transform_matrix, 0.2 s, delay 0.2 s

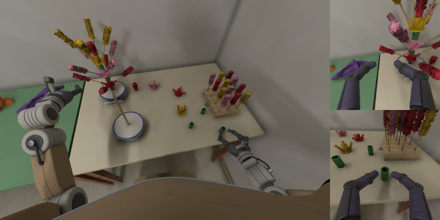R 325 -352 46, 92 0 -40, 0 -100 0, 29, tips 0 -23 145, 0 22 145. L 538 372 239, 92 16 -37, 11 -98 -15, 41, tips 0 29 146, 0 -28 147. Base. Head -7 55. Camera 89 -9 645, 56 -6 -82, -11 -99 0
right matrix: 0.403 -0.001 0.915 0.325 -0.003 -1.000 0.000 -0.352 0.915 -0.003 -0.403 0.046; gripper: 0.029; thumb: 0.000 -0.023 0.145; index: 0.000 0.022 0.145
left matrix: 0.386 0.108 0.916 0.538 -0.094 -0.983 0.156 0.372 0.918 -0.146 -0.370 0.239; gripper: 0.041; thumb: 0.000 0.029 0.146; index: 0.000 -0.028 0.147
base: 0.000 0.000 0.000
head: -0.115 0.968

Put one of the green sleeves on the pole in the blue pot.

right matrix: 0.407 0.000 0.913 0.342 -0.003 -1.000 0.001 -0.353 0.913 -0.003 -0.407 0.028; gripper: 0.020; thumb: 0.000 -0.019 0.146; index: 0.000 0.017 0.147
left matrix: 0.385 0.109 0.917 0.538 -0.093 -0.983 0.156 0.372 0.918 -0.145 -0.369 0.239; index: 0.000 -0.029 0.147
